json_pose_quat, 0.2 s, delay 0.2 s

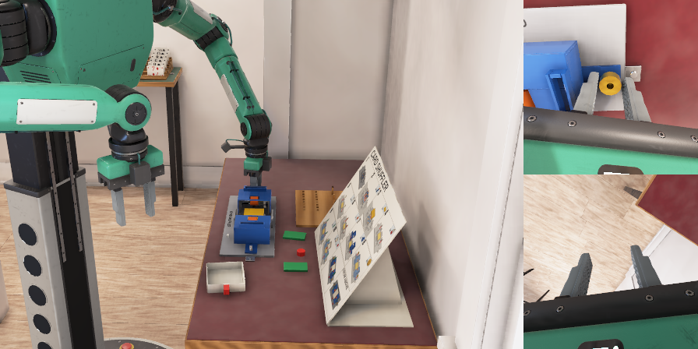R 416 -293 331, 0 1 -100, 41 91 1, 50. L 276 448 33, 0 0 -100, -23 97 0, 31. Base. Camera 1129 -1153 902, -42 81 -41, 89 46 0
{"right": {"position": [0.416, -0.293, 0.331], "rotation": [0.001, 0.210, 0.978, 0.005], "gripper": 0.050}, "left": {"position": [0.276, 0.448, 0.033], "rotation": [0.000, 0.114, -0.994, -0.001], "gripper": 0.031}, "base": [0.000, 0.000, 0.000]}

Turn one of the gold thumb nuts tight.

{"left": {"position": [0.276, 0.448, 0.034], "rotation": [-0.002, 0.418, -0.909, 0.001], "gripper": 0.013}}
